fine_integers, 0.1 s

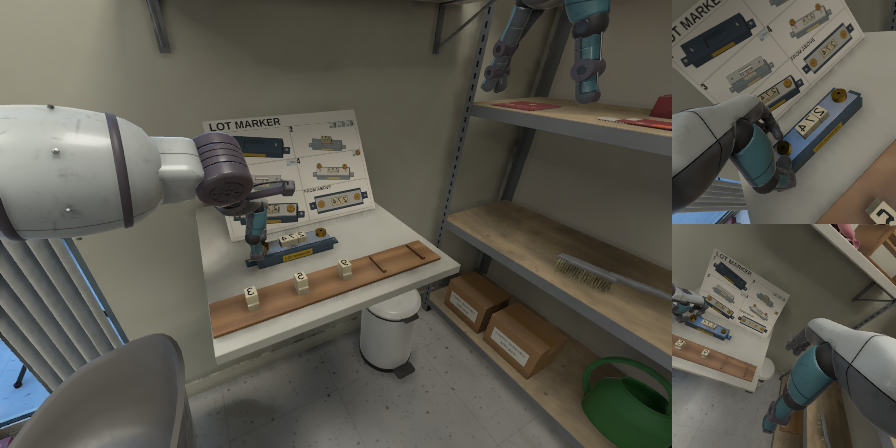R 593 -407 371, 0 0 -100, 100 0 0, 119, tips 21 -14 152, 30 130 154, 6 130 155. L 812 -21 34, -1 -1 -100, -99 14 1, 18, tips 24 -31 133, 26 -85 135, 9 -54 93. Camera 263 -27 403, 82 -26 -51, -30 -96 0
59261,-40700,37142,22220,22191,-4,11900,2128,-1356,15192,2995,12956,15361,573,13025,15452,81237,-2129,3424,20525,-23589,-23,1760,2399,-3145,13350,2557,-8474,13524,869,-5416,9257

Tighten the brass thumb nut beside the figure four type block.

59317,-40717,37132,22220,22197,5,11900,2124,-1353,15192,2996,12954,15362,572,13023,15453,81188,-2040,3311,23933,-20327,-31,1740,2435,-3113,13310,2548,-8500,13544,870,-5463,9214
